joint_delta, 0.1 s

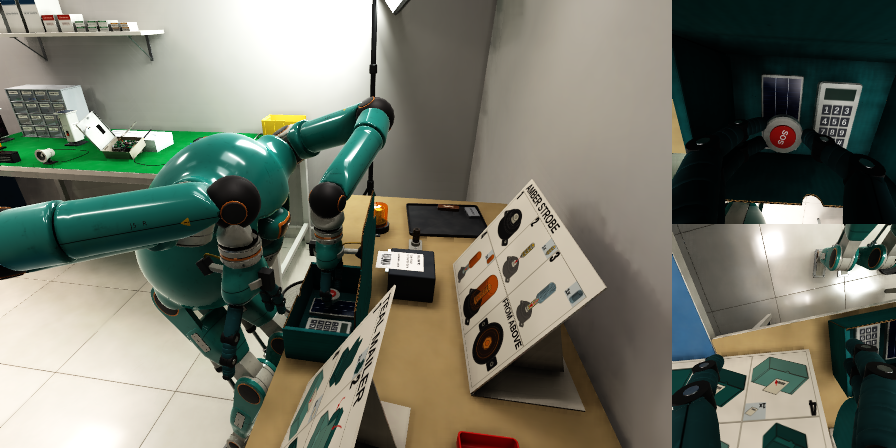R joints 108 125 -63 130 117 -93 -56, 328 -394 165, 0 0 -100, -1 100 0, 126, tips 0 -75 146, 12 74 147, -12 74 147. L joints 144 20 -96 97 -66 69 19, 357 -133 59, -1 2 -100, 17 -99 -2, 36, tips 0 27 145, 12 -26 146, -12 -27 146. Torso joints 362. Base. Camera 622 -780 615, -31 82 -48, 94 35 -2

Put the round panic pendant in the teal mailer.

R499500499500500501500500t500500500i500500500m500500500 L486490483503482478508485t500491498i500507498m500508498 B500500500
